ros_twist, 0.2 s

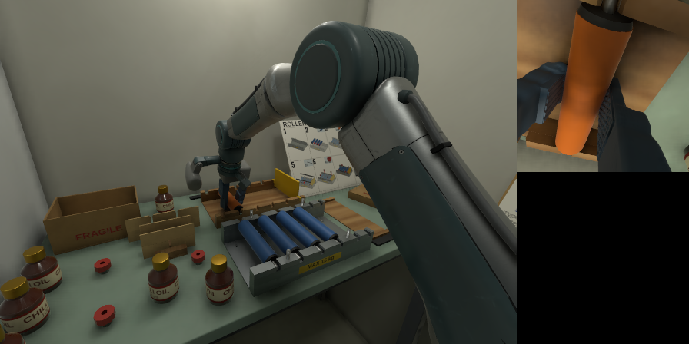R 741 -9 23, 28 0 -96, 2 100 0, 33. Base. Camera 117 223 377, 82 -46 -34, -48 -88 3

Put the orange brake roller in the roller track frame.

twist: {linear: {x: -0.005, y: -0.006, z: 0.145}, angular: {x: 0.00, y: 0.00, z: 0.00}}
gripper: {position: 0.023}
cmd_vel: {linear: {x: 0.000, y: 0.000}, angular: {z: 0.00}}
